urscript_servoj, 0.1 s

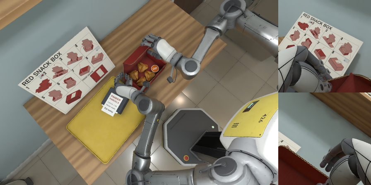R joints 71 31 -90 118 -16 -98 103, 633 37 264, 74 6 -67, 67 6 74, 35, tips 14 25 134, 25 76 135, 7 76 135, -11 77 131. L joints 21 45 -41 128 -7 -74 132, 633 200 190, 63 -55 -55, -66 -75 0, 0, tips 17 -42 134, 25 -56 135, 8 -56 135, -11 -47 60. Torso joints 777. Base. Camera 375 346 939, 18 -18 -97, -71 -71 0
servoj([1.2366, 0.5455, -1.5672, 2.0621, -0.2751, -1.7040, 1.7890]) # right
rq_move(169) # right
set_thumb([0.014, 0.025, 0.134]) # right
set_index([0.025, 0.076, 0.135]) # right
set_middle([0.007, 0.076, 0.135]) # right
set_ring([-0.011, 0.077, 0.131]) # right
servoj([0.3676, 0.7770, -0.7088, 2.2305, -0.1293, -1.2830, 2.3043]) # left
rq_move(255) # left
set_thumb([0.017, -0.042, 0.134]) # left
set_index([0.025, -0.056, 0.135]) # left
set_middle([0.008, -0.056, 0.135]) # left
set_ring([-0.011, -0.047, 0.060]) # left
set_torso([0.777])
set_base([0.000, 0.000, 0.0000])

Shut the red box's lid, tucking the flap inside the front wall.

rq_move(189) # right
set_thumb([0.015, 0.029, 0.134]) # right
set_index([0.025, 0.071, 0.135]) # right
set_middle([0.007, 0.071, 0.135]) # right
set_ring([-0.011, 0.072, 0.131]) # right
servoj([0.3677, 0.7772, -0.7080, 2.2311, -0.1277, -1.2830, 2.3047]) # left
set_thumb([0.016, -0.060, 0.127]) # left
set_index([0.024, -0.051, 0.132]) # left
set_middle([0.005, -0.047, 0.129]) # left
set_base([0.000, 0.000, 0.0003])
